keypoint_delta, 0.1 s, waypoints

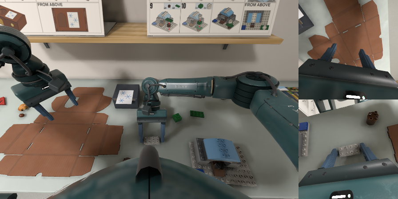R 10 437 208, 1 77 -63, -100 -1 -2, 72. L -292 301 249, -1 100 0, -62 0 -78, 71. Base. Head 0 46. Camera 454, 0 72 70, 100 0 0

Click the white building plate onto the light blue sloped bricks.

R500500500465499499535500501 L500500500501500499500500500 B500500500 E496500
